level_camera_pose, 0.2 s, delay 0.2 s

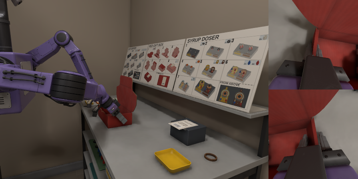R -61 328 863, 58 77 27, 42 1 -91, 42. L -150 336 1055, 57 78 26, 43 0 -90, 13. Base. Camera 1225, 0 18 98, 100 -2 0
R485582466558577527542501409042 L463584514557578526543500410013 B500500500

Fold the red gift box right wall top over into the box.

R486582464558577527542501409004 L463585514558577527542500409004
